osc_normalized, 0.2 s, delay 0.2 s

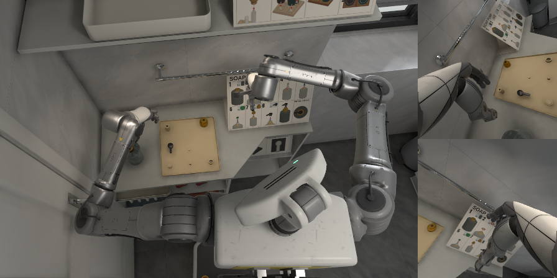R 605 8 361, 0 0 -100, 100 0 0, 104, tips 9 -10 133, 25 112 135, 7 113 135, -11 113 131. L 527 435 232, 4 5 -100, -78 63 0, 65, tips 12 -10 134, 26 -92 135, 7 -91 135, -11 -43 71. Camera -58 169 1388, 41 0 -91, 0 -100 0

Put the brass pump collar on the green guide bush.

[0.000, -0.001, 0.000, 0.000, 0.000, 0.000, -1.00, 0.000, 0.000, 0.000, 0.000, 0.000, 0.000, 0.000, 0.000, 0.000, 0.000, 0.000, 0.000, 0.154, -0.223, -0.095, -0.006, 0.008, -0.133, -0.26, 0.000, 0.000, 0.000, 0.000, 0.000, 0.000, 0.000, 0.000, 0.000, 0.000, 0.000, 0.000]
